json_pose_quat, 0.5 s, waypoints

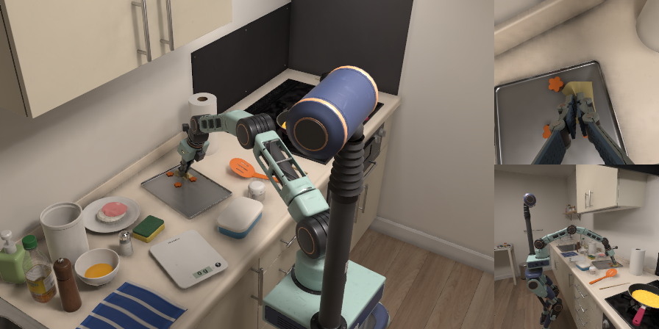R 771 -251 30, 44 -5 -90, -13 -99 0, 4. Base. Camera -474 977 1194, 51 -66 -55, -79 -61 0
{"arm": {"position": [0.771, -0.251, 0.030], "rotation": [0.013, 0.972, -0.061, 0.228], "gripper": 0.004}, "base": [0.000, 0.000, 0.000]}

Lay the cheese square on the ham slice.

{"arm": {"position": [0.776, -0.215, 0.096], "rotation": [0.005, 0.973, -0.027, 0.229], "gripper": 0.000}}
